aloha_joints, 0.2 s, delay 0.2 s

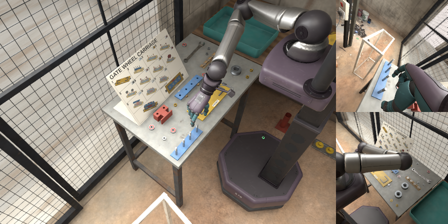R joints 20 107 66 117 -133 41 29, 286 341 914, -2 3 -100, 10 99 3, 47, tips 15 4 124, 16 90 125, 6 43 75, -10 40 67, -22 39 59. Torso joints 880. Base. Camera -74 897 1883, 41 -42 -81, -76 -65 -6
[0.341, 1.866, 1.150, 2.041, -2.326, 0.721, 0.507, 0.49, 0.015, 0.004, 0.124, 0.016, 0.090, 0.125, 0.006, 0.043, 0.075, -0.010, 0.040, 0.067, -0.022, 0.039, 0.059, 0.880, 0.000, 0.000, 0.000]

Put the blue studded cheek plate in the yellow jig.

[0.025, 1.862, 1.204, 1.762, -2.195, 0.670, 0.410, 0.49, 0.015, 0.004, 0.124, 0.016, 0.090, 0.125, 0.006, 0.043, 0.075, -0.010, 0.040, 0.067, -0.021, 0.039, 0.059, 0.881, 0.000, 0.000, 0.000]
